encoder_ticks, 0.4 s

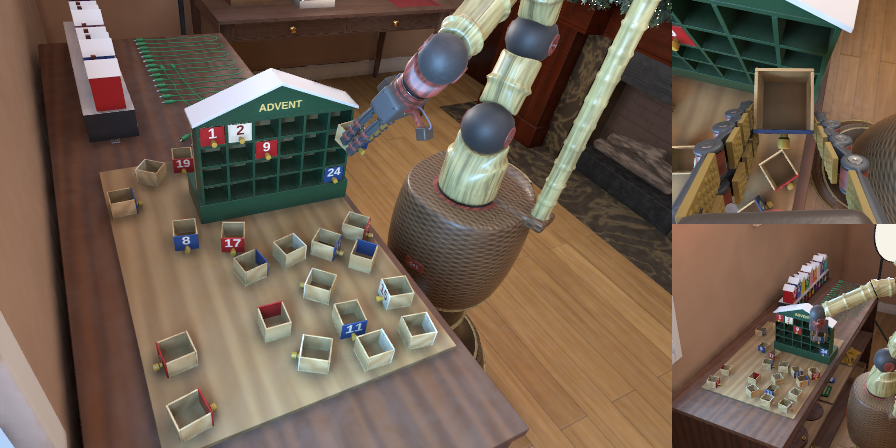R joints -6 -23 30 111 -34 72 114, 379 -114 246, -4 -54 -84, -100 8 0, 50. Torso joints 141. Camera 1095 444 778, -58 -48 -65, -70 70 11
1983,1781,2388,3316,1657,2870,3345,50,141

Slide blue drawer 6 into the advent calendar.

2018,1765,2386,3332,1644,2861,3321,45,141
